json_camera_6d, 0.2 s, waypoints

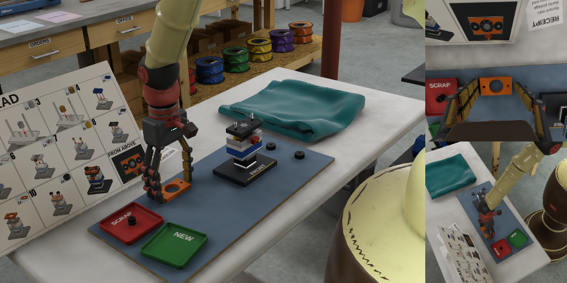R -94 99 1105, 5 88 47, 67 -38 64, 90. Camera 631, -6 -88 -47
{"arm": {"position": [-0.094, 0.099, 1.105], "rotation": [-0.741, -0.282, 0.609, 0.669, -0.381, 0.638], "gripper": 0.090}}

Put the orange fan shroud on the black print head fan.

{"arm": {"position": [-0.094, 0.099, 1.105], "rotation": [-0.741, -0.283, 0.609, 0.669, -0.381, 0.638], "gripper": 0.072}}
